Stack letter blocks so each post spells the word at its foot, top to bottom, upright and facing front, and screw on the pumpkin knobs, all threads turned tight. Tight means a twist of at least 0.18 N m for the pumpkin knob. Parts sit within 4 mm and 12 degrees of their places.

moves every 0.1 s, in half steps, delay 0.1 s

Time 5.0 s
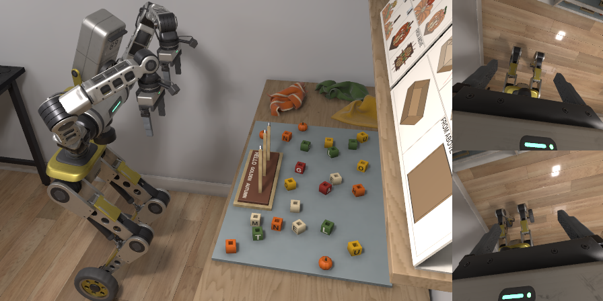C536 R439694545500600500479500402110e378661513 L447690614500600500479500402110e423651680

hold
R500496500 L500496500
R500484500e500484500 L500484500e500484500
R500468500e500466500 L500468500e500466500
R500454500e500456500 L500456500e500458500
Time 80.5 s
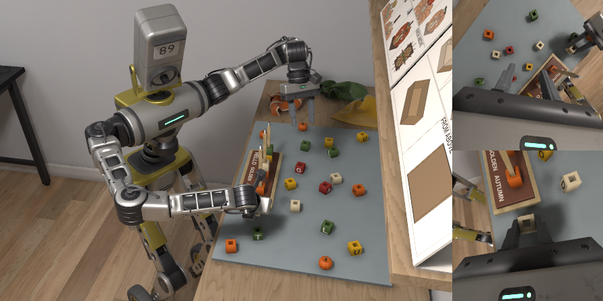C536 R516736499524577559593500462029e432694455 L554691535510593464404500473047e551669621

R507434522500534500500
R505434521501534498500
R506436523500536500500
R506436523502536501500e489440502
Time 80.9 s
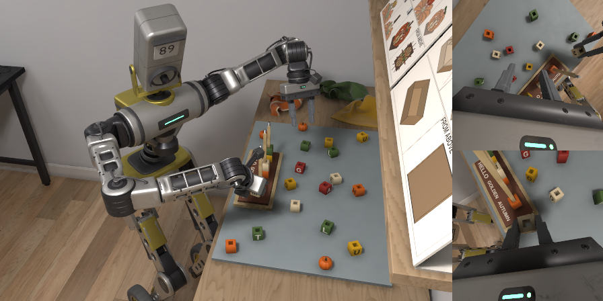C536 R517723503538577551581499441029e428684454 L554691535510593464404500473047e551669621

R506436523502534501500
R505436521500534500500
R505436521500534500500
R506436523500534500500
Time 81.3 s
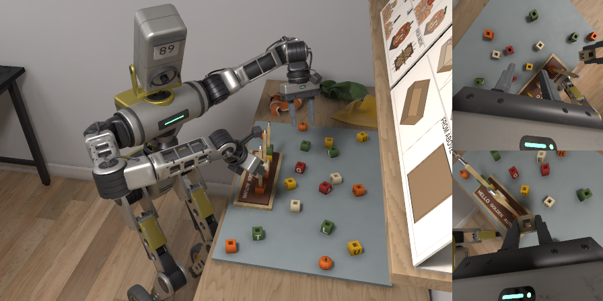C536 R518709508550577540563500422029e426670456 L554691535510593464404500473047e551669621

R506438523500536500500e496428527
R505444521501536498500e496428531
R504452519503536499500e499434533
R504470522502534501500
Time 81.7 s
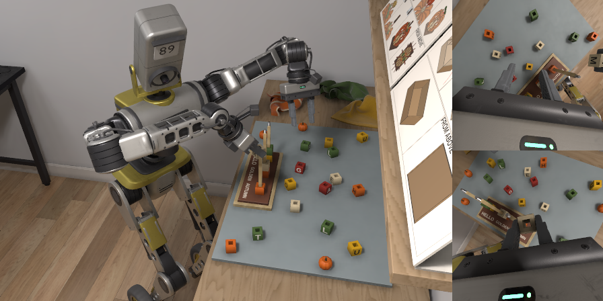C536 R520695514560576523536500407029e425655462 L554691535510593464404500473047e551669621

R504486522500534500500
R505496521500536500500
R505500521500536500500
R505502521500536500500
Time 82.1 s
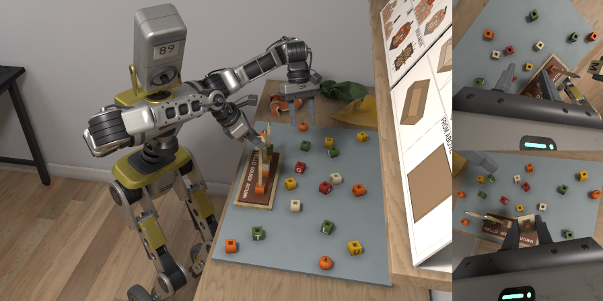C536 R521694518564577509514500401029e427644471 L554691535510593464404500473047e551669621

R505502521500536500500e516456557
R502502521500534500500e517458560
R502500521500534500500e518466559
R503500517502528501500e517476549
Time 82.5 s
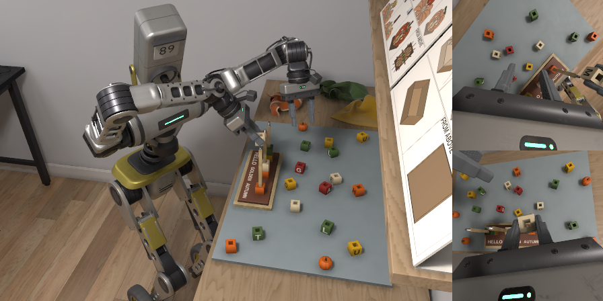C536 R521695523563577489484499401029e431635484 L554691535510593464404500473047e551669621

R501500513502520501500e513486534
R500500507500510500500
R501500503
hold
